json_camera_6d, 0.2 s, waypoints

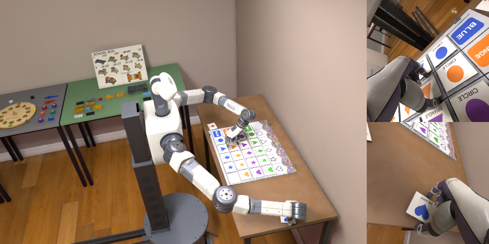R 520 472 1655, 11 77 62, 13 -63 76, 46, tips 15 5 124, 15 89 126, 6 44 74, -10 40 66, -21 39 60. L 308 137 2094, 14 85 51, 98 -19 5, 33, tips 14 -13 125, 15 -80 126, 6 -43 71, -10 -41 63, -21 -40 57. Base. Camera 1474, -11 -77 -63
{"right": {"position": [0.520, 0.472, 1.655], "rotation": [-0.985, -0.001, 0.173, 0.134, -0.634, 0.762], "gripper": 0.046, "thumb": [0.015, 0.005, 0.124], "index": [0.015, 0.089, 0.126], "middle": [0.006, 0.044, 0.074], "ring": [-0.010, 0.040, 0.066], "little": [-0.021, 0.039, 0.060]}, "left": {"position": [0.308, 0.137, 2.094], "rotation": [-0.133, -0.496, 0.858, 0.982, -0.186, 0.045], "gripper": 0.033, "thumb": [0.014, -0.013, 0.125], "index": [0.015, -0.080, 0.126], "middle": [0.006, -0.043, 0.071], "ring": [-0.010, -0.041, 0.063], "little": [-0.021, -0.040, 0.057]}, "base": [0.000, 0.000, 0.000]}

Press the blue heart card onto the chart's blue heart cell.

{"right": {"position": [0.522, 0.473, 1.657], "rotation": [-0.985, 0.000, 0.172, 0.133, -0.634, 0.762], "gripper": 0.039, "thumb": [0.015, 0.010, 0.124], "index": [0.015, 0.084, 0.126], "middle": [0.006, 0.044, 0.074], "ring": [-0.011, 0.040, 0.066], "little": [-0.021, 0.040, 0.059]}, "left": {"position": [0.310, 0.135, 2.093], "rotation": [-0.138, -0.496, 0.858, 0.981, -0.186, 0.050], "gripper": 0.039, "thumb": [0.014, -0.009, 0.125], "index": [0.015, -0.084, 0.126], "middle": [0.006, -0.043, 0.071], "ring": [-0.010, -0.041, 0.063], "little": [-0.021, -0.040, 0.057]}, "base": [0.000, 0.000, 0.000]}
